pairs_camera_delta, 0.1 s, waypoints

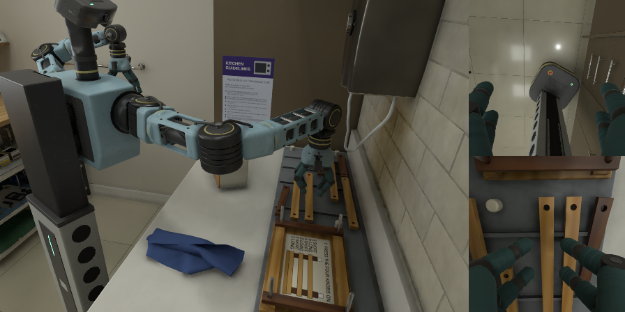R 223 91 889, -3 90 44, -97 -12 19, 29, tips 19 -22 131, 19 22 131, -19 22 131, -19 -22 131. L -466 -276 1298, -2 90 44, 99 10 -14, 112, tips 19 66 131, 19 -66 131, -19 -66 131, -19 66 131. Base. Camera 563, 2 -89 -45

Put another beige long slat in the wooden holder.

R: position x=+0 y=+15 z=+10 rotation rx=+0.2 ry=-0.2 rz=-0.4 grip=-1 thumb thumb_x=+0 thumb_y=+1 thumb_z=+0 index index_x=+0 index_y=+0 index_z=-1 middle middle_x=+0 middle_y=+0 middle_z=+0 ring ring_x=+0 ring_y=+0 ring_z=+0 | L: position x=-1 y=+0 z=-1 | base forward=+0 left=+0 turn_left=+0.0
